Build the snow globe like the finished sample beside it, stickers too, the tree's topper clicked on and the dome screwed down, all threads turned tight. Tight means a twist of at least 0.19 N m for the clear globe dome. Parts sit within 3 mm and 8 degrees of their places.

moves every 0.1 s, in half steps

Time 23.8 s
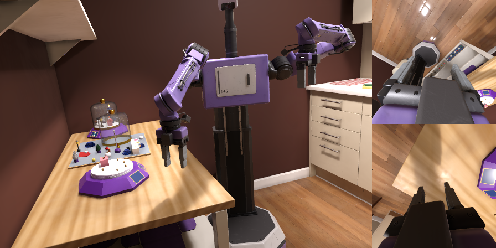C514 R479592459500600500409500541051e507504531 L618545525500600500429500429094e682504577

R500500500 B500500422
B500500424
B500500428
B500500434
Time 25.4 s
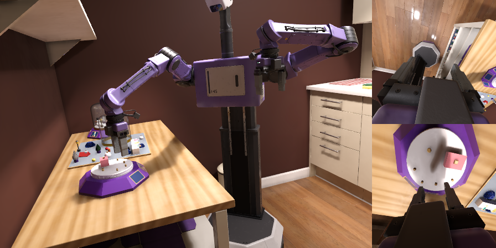C514 R422592504500600500434500575051e477505559 L575545507500600500406500465094e656504529

hold
hold
R500498502500500500517
R495496506500498500500
R485490515500496500500
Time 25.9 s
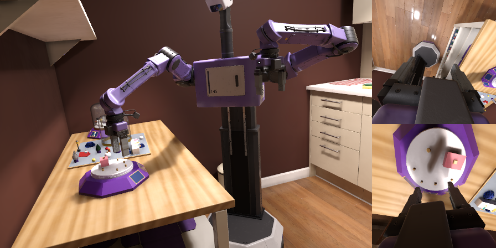C514 R422592504500600500434500575068e477504559 L576545507500600500406500465094e656504529

R473486528500492500500
R453484550500486500500
R435486570500482500500
R418490587500476500500
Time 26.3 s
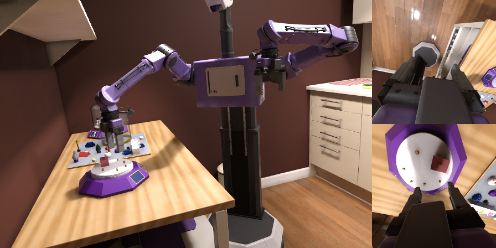C514 R414589512500600500428500569068e474501561 L576545507500600500406500465094e656504529

R409496596500474500500e451480526
R404502602500472500500e445486527
R402504604500472500500e441492531
R400504605500470500500e435496534
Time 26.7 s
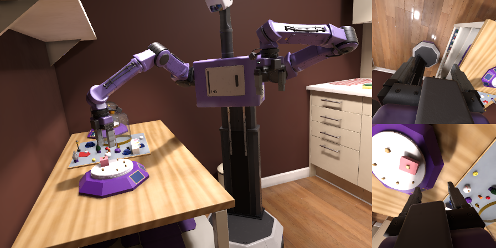C514 R398589529500600499418501557068e465498566 L575545507500600500406500465094e656504529

R402506608502470500500
R400508607502470500500
R402510606500472500500
R400514605500472502500
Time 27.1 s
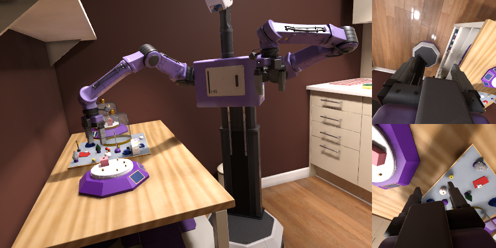C514 R382590546501600500410501543068e454498572 L575545507500600500406500465094e656504529

R402514606500472502500
R402518606500472502500e429530552
R402520604500472500500e429542554
R402522604502472500500
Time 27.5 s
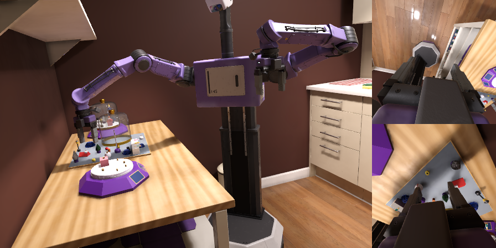C514 R366593563501600500404501528068e442503581 L576545507500600500406500465094e656504529

R407526600502472500500
R415528591500476502500
R429530576500480502500
R449530556500486502500
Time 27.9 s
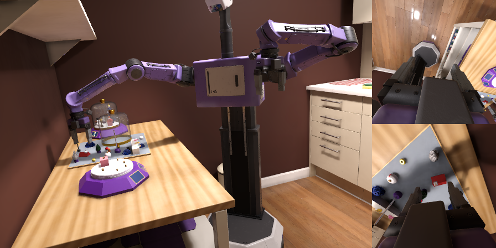C514 R354597576501600500401501516068e431512591 L575545508500600500406500465094e656504529

R467528535500490502500
R482520518
R493512507
R498506502
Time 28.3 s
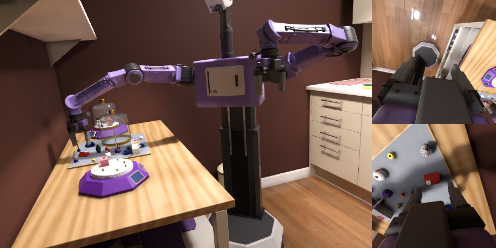C514 R350601580500600500401500511068e428518595 L575545507500600500406500465094e656504529

hold
hold
R500500500
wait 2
R502502500
R502506498500498500500
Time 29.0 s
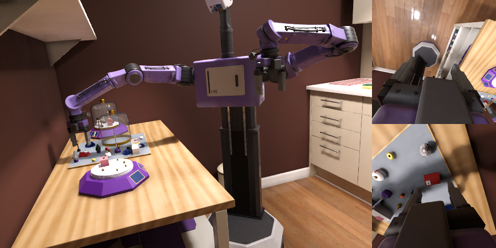C514 R350602580500600500401500511068e428518595 L575545507500600500406500465094e656504529

R504518498500496500500
R504530496500494500500
R504548496500494500500
R504558496500494500500
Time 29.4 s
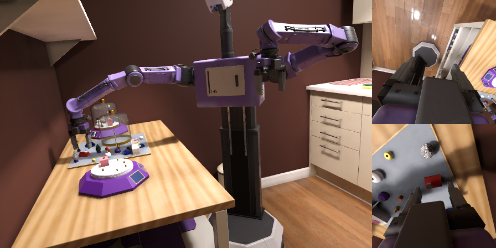C514 R351607580500600500400500508068e427520594 L576545507500600500406500465094e656504529

R502558498
R502548500
R500532500
hold
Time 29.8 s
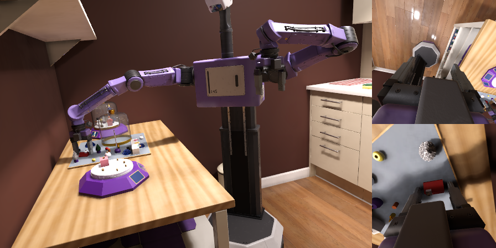C514 R351615580500600500400500507068e427526595 L575545507500600500406500465094e656504529

R500506500
hold
hold
R500500500500500500460
R500500500500500500460
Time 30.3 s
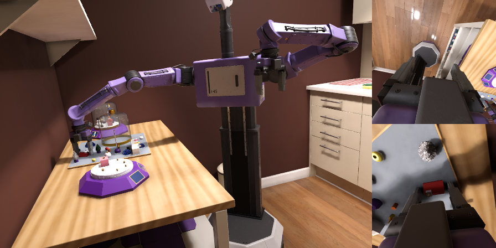C514 R351615579500600500400500507064e427527595 L575545507500600500406500465094e656504529

R500500500500500500460
R502500500500500500490
R502500500500500500490
R500500500500500500490
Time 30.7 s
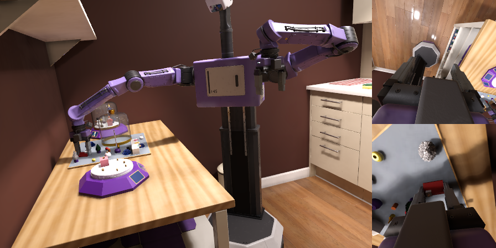C514 R351615579500600500400500507047e427527595 L575545507500600500406500465094e656504529

R500500500
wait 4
R500498500
R500494500
R502482496500498500500
R507466493500494500500
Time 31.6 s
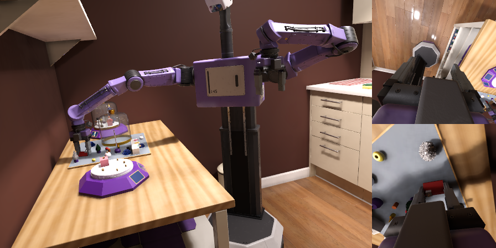C514 R351614579500600500400500507047e427526595 L575545508500600500406500465094e656504529

R514444481500484500500
R523428468502474500500e523436472
R537418449502460500500
R548418432502448500500
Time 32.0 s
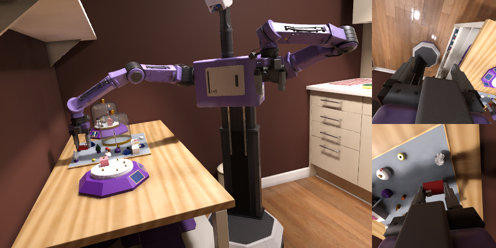C514 R355603573500600500400500491047e430516591 L575545508500600500406500465094e656504529

R560428419500436500500
R566442410500428498500
R571458402500422498500
R571470398500420498500
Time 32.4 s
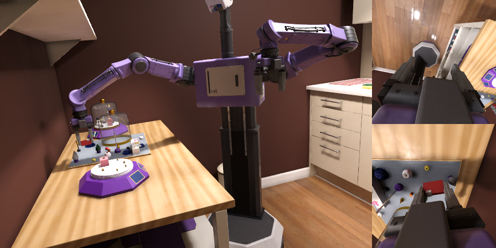C514 R366593559500600500412500452047e437505585 L576545508500600500406500465094e656504529

R574478394500418500500e546474460
R574482394500418500500e546480460
R576482394500418500500
R576482394500418500500
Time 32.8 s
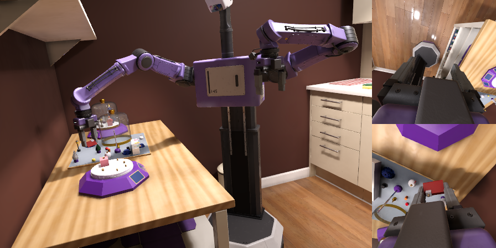C514 R376591544500600500438500421047e444501579 L575545507500600500406500465094e656504529

R576482394500418500500
R574482394500418500500
R574484394500418500500
R574486396500418498500
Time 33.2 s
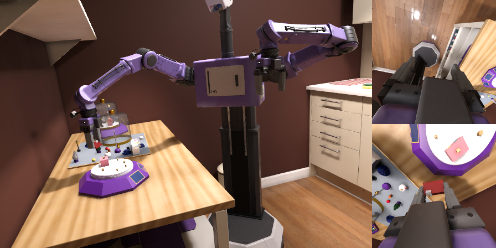C514 R390588524499600501486500401047e450501574 L575545507500600500406500465094e656504529

R571488400500420498500
R567496408498426498500
R555506423498440500500
R541520442498454500500
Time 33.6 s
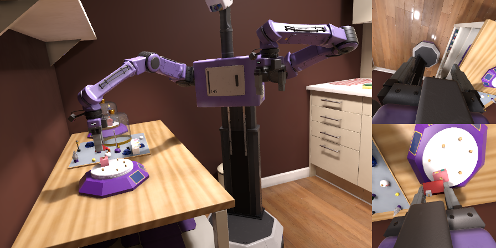C514 R400587510500600500525500403047e453505570 L576545507500600500406500465094e656504529

R528526462500470500500
R516526479
R507520491
R502512498498498500500
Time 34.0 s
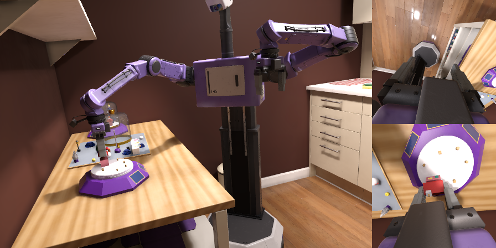C514 R402591506500600501535501406047e453509567 L575545507500600500406500465094e656504529

R500506500
hold
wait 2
R500502500
R498506500
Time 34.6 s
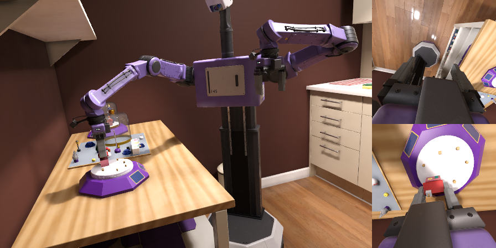C514 R403592506500600500535500406047e453509567 L575545507500600500406500465094e656504529

R498508502e505508494
R500512502
R500512500
R500512500
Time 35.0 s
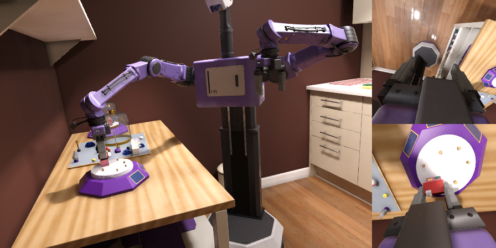C514 R402593506500600500535500406047e454511567 L575545507500600500406500465094e656504529

R500510500
R500508500
R500506500
hold
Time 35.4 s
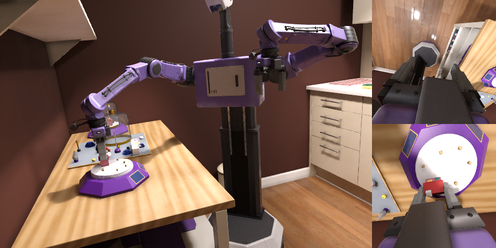C514 R402595506500600500535500406047e454512566 L575545507500600500406500465094e656504529

hold
R500500500500500500510
hold
hold
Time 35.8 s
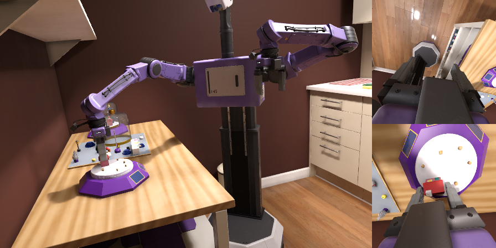C514 R402595506500600500535500406057e454512566 L575545507500600500406500465094e656504529

hold
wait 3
R500494500
R500484500
R500472502
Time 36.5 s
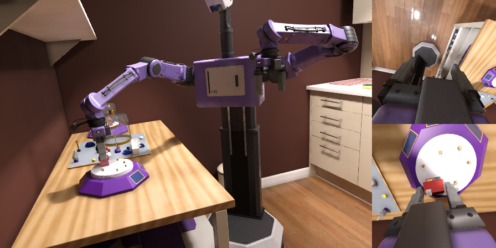C514 R402594506500600500535500406057e454511567 L575545507500600500406500465094e656504529

R497456508500504500500
R490446517500506498477
R478442538502512496500
R468448561503518494500
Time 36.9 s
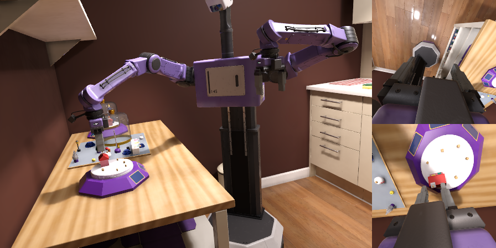C514 R400585510501600500531500405034e453506569 L576545507500600500406500465094e656504529

R456464584503528494500
R451484602503534492500
R449504616503538490500
R451520624501538488500e468472547
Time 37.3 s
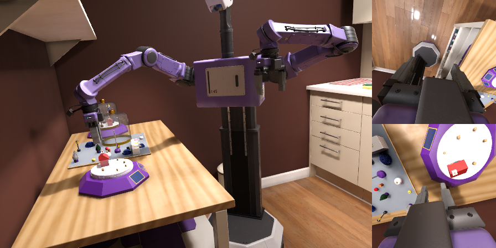C514 R393583526506600501513500401034e450498576 L576545507500600500406500465094e656504529

R454532628501540488500
R458538629501540490500
R464540631501540490500
R470538632499540490500
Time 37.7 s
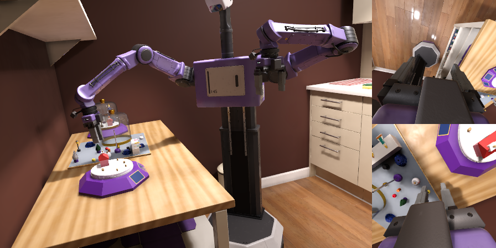C514 R386589547512599499490500400034e444495584 L575545507500600500406500465094e656504529

R476538634499540490500
R482540635499540490500e469490555
R486540633499540490500e471492556
R492540628497538490500e471496556
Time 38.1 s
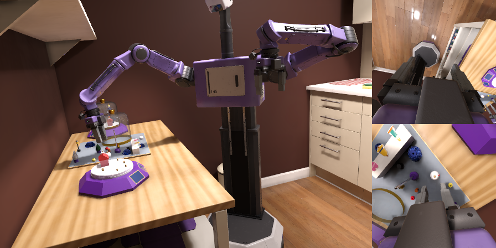C514 R383595566516599495471500404034e439493593 L575545508500600500406500465094e656504529

R496540614497534492500
R499540598499530492500
R501538572499522494500
R502532546500514496500
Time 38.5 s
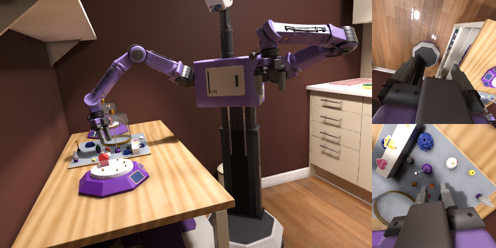C514 R382602584520598490453500412034e434493601 L575545508500600500406500465094e656504529

R500522524
R501514510
hold
hold
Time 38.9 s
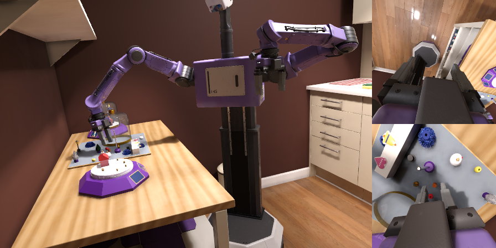C514 R382604586520597490452501412034e433495603 L575545507500600500406500465094e656504529

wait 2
R500502500
R500504500
R500514500
R498524500
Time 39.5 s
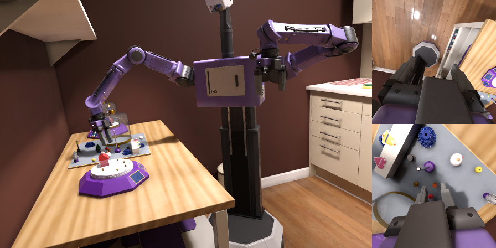C514 R382605586520597490452501412034e433495603 L575545507500600500406500465094e656504529

R500536500
R500544502
R500542502
R500534500
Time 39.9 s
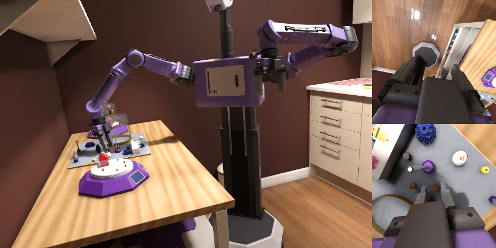C514 R382610586520597490452501412034e431499602 L575545507500600500406500465094e656504529

R500522500
hold
hold
R500502500
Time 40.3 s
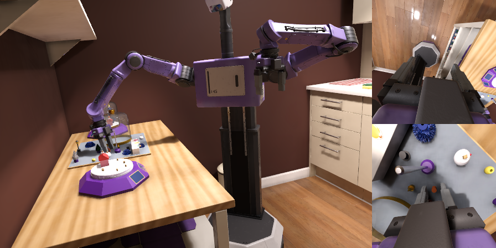C514 R382614586520597490452501412034e430501602 L575545507500600500406500465094e656504529

R500502500498500500466
hold
R500500500
hold
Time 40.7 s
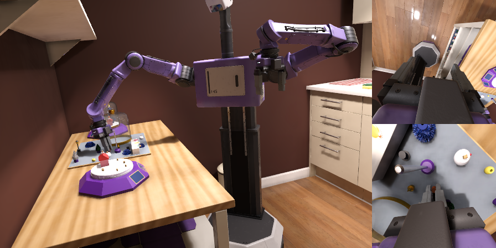C514 R382614586520597489452500412012e430501603 L575545508500600500406500465094e656504529

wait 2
R500498500
R500494498
R501482494
R499470484
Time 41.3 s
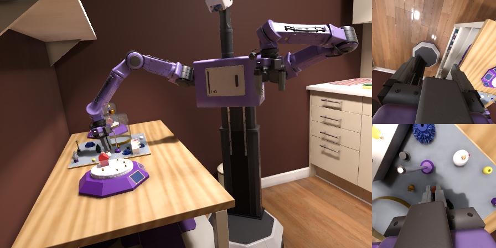C514 R382613585520597489452500412012e430501603 L575545508500600500406500465094e656504529

R499456462e520478478
R500444438
R502438412
R504438390
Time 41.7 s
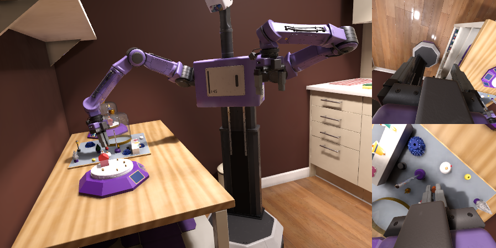C514 R382604575520597489452500412012e433497599 L575545508500600500406500465094e656504529

R509442374
R514446367
R520448363
R527448362e531510443
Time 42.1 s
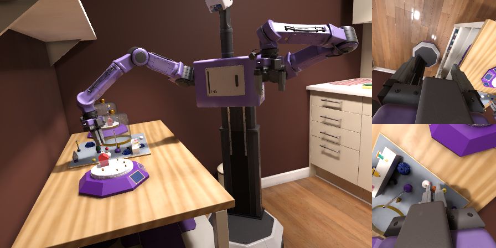C514 R384595554520597489452500412012e437497591 L575545508500600500406500465094e656504529

R533448362
R539448363
R546450366
R550452370
